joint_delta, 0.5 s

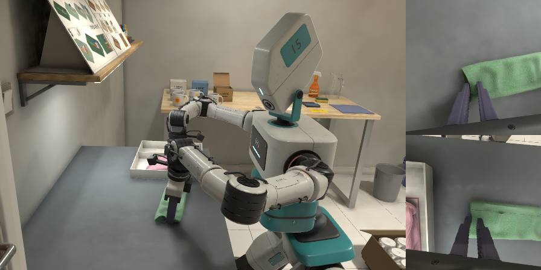R joints 95 39 -86 111 98 -85 -98, 417 -98 15, 3 17 -98, 16 97 18, 15. L joints 102 42 -95 113 97 -77 61, 435 109 17, 11 -19 -98, -18 -97 17, 17. Torso joints 194. Base. Camera 451 1064 632, -10 -94 -33, -99 9 5

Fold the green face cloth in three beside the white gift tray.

R497500502501498506501490 L494503503499503509493491 B500500500
